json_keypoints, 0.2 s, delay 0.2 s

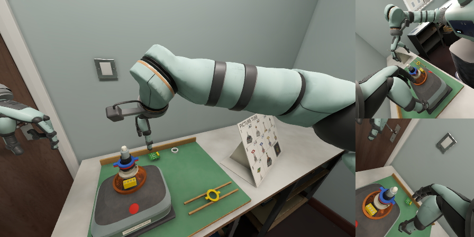R 536 79 1070, 0 1 -100, 89 46 1, 62, tips 13 2 105, 20 76 106, 6 76 106. L 480 313 1086, -17 -5 -98, -26 97 0, 33, tips 13 -8 104, 12 -71 105, 5 -37 62. Base. Head -2 7. Camera 248 -1 1264, 91 -4 -41, -4 -100 1
{"right": {"points": [535.9, 77.5, 1190.4, 500.1, 59.8, 1070.0, 572.7, 97.3, 1070.7], "thumb": [12.5, 2.0, 104.6], "index": [20.0, 76.3, 105.6], "middle": [5.8, 76.3, 105.8]}, "left": {"points": [499.6, 318.6, 1204.7, 472.7, 338.4, 1086.4, 486.7, 287.0, 1086.6], "thumb": [12.6, -7.9, 104.5], "index": [12.5, -70.7, 105.4], "middle": [5.5, -36.9, 62.2]}, "base": [0.0, 0.0, 0.000], "head": [-0.037, 0.128]}

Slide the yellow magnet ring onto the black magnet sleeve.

{"right": {"points": [542.9, -4.1, 1131.6, 506.2, -21.7, 1011.5, 580.1, 13.5, 1011.6], "thumb": [12.6, 2.6, 104.6], "index": [20.0, 76.2, 105.5], "middle": [5.8, 76.0, 105.8]}, "left": {"points": [499.7, 318.7, 1204.7, 472.9, 338.8, 1086.4, 486.9, 286.9, 1086.6], "thumb": [12.7, -7.4, 104.5], "index": [12.5, -70.9, 105.4], "middle": [5.5, -36.9, 61.7]}, "base": [-0.1, 0.0, 0.000], "head": [-0.036, 0.130]}
